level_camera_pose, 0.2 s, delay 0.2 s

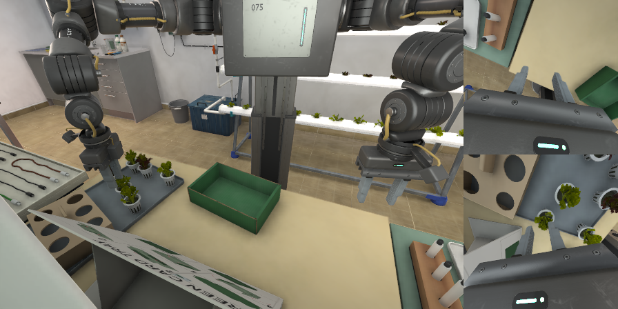R -345 389 479, 1 100 1, -1 -1 100, 30. L 307 365 356, 1 100 0, -99 1 17, 50. Base. Camera 533, -2 55 83, 100 4 0
R414597370501600501499499600030 L577591339501600500401501517050 B500500500

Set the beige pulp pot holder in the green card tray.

R393599360500600500541501591030
